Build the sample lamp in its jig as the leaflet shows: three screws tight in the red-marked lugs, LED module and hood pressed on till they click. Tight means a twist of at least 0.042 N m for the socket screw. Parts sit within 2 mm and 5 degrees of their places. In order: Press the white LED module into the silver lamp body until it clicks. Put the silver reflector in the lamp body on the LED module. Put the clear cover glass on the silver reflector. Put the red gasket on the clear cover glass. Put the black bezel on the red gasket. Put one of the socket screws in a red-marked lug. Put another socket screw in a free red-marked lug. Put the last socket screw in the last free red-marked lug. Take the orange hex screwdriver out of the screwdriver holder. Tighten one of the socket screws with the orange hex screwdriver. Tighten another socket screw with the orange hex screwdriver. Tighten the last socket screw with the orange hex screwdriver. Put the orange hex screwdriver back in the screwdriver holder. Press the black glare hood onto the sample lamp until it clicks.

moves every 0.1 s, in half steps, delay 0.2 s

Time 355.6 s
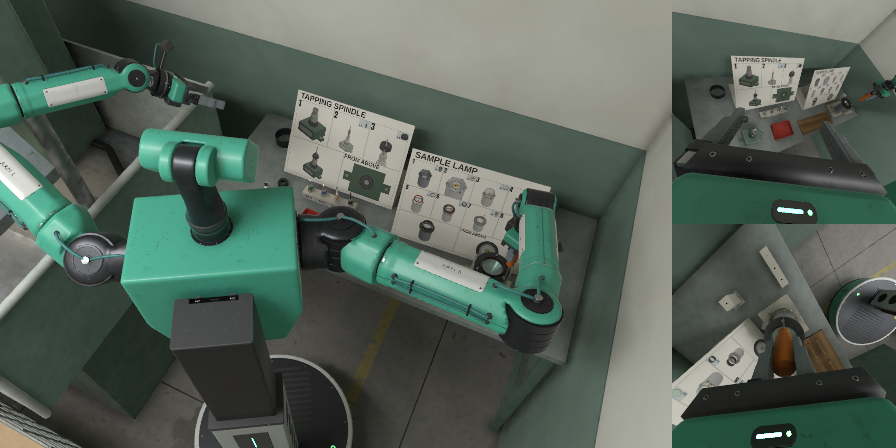C554 R611802444500600500418500443025e581725359 L412737526575559530554473420110e297691452

R499498497502562501500
R499498497500520500500
hold
hold
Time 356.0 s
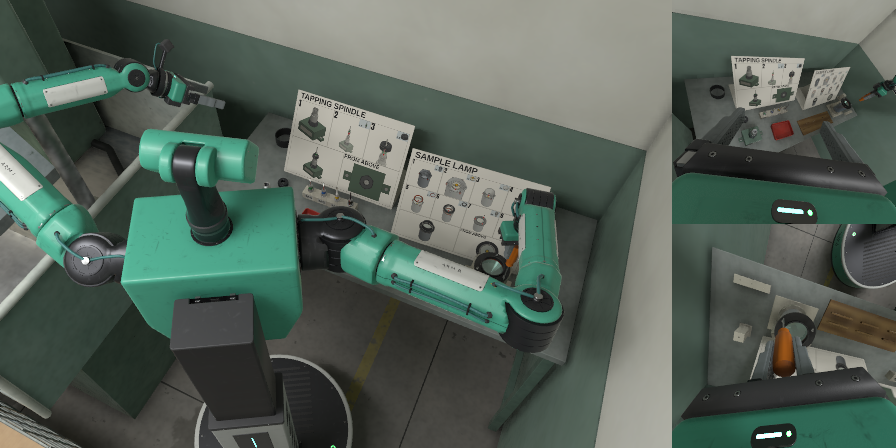C554 R611802444500600500400500497025e581725359 L412736526575559530554473420110e297691452

R499494497500492500500
R499490497500476500500e500504500
R499490497500442500500e500504500
R499494497500410500500e500502500
